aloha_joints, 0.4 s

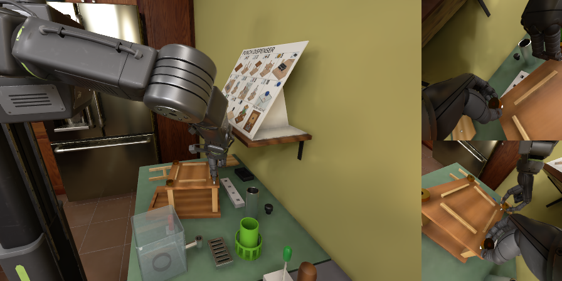R joints 78 30 -116 89 90 -26 -18, 483 -49 171, -2 -8 -100, 26 96 -8, 19, tips 13 21 105, 20 52 105, 5 53 106, -8 35 47, -18 35 43. L joints 73 35 -110 95 35 -46 74, 526 102 171, -8 0 -100, -96 26 7, 19, tips 12 -22 104, 20 -53 105, 5 -54 105, -8 -36 47, -18 -35 43. Torso joints 926. Base. Camera 297 -662 549, 26 90 -36, 96 -29 -2
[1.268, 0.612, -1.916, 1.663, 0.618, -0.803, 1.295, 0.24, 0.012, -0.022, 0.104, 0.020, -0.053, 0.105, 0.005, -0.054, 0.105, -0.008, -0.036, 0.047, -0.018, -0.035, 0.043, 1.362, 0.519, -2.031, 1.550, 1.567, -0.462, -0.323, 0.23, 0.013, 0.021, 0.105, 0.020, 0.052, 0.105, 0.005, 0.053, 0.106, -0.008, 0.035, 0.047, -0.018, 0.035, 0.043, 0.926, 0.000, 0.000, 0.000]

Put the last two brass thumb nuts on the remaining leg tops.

[1.234, 0.599, -1.912, 1.627, 0.588, -0.779, 1.305, 0.05, 0.014, -0.036, 0.100, 0.019, -0.045, 0.103, 0.005, -0.048, 0.102, -0.008, -0.035, 0.047, -0.018, -0.035, 0.043, 1.327, 0.503, -2.033, 1.515, 1.550, -0.440, -0.330, 0.05, 0.014, 0.038, 0.100, 0.019, 0.046, 0.103, 0.005, 0.044, 0.102, -0.008, 0.035, 0.047, -0.018, 0.035, 0.042, 0.926, 0.000, 0.000, 0.000]
